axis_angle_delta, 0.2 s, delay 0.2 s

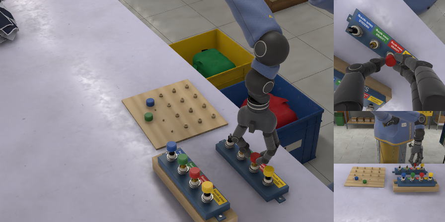R 659 -424 996, 0 0 -100, 6 100 0, 19, tips 0 -21 176, 15 21 178, -15 20 178. Base. Camera 1848 -162 2124, -71 -32 -62, -38 92 -4

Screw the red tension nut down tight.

position: -0.3 0.1 0.0; rotation: 0.01 0.00 -1.00 45.5; gripper: 0.4; thumb: 0.0 1.0 -0.4; index: 0.0 -0.8 -0.3; middle: 0.0 -0.9 -0.3
base: 0.0 0.0 0.0
